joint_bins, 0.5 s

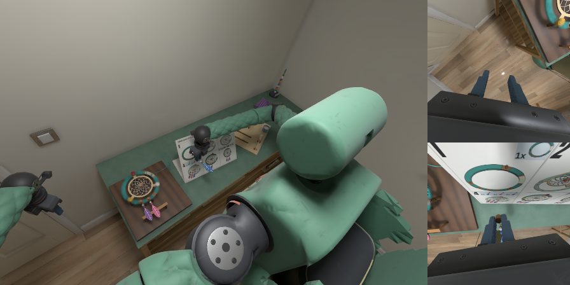R joints 58 41 -85 126 61 -91 75, 532 -70 206, 0 0 -100, 15 -99 0, 12. L joints 100 87 -117 114 83 -73 -21, 585 595 285, 0 0 -100, -75 -66 0, 42. Torso joints 921. Base. Camera 62 371 1130, 43 -49 -76, -61 -78 16

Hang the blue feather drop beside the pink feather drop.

125 79 123 103 120 117 161 0 128 128 128 129 128 127 129 97 127 128 128 128
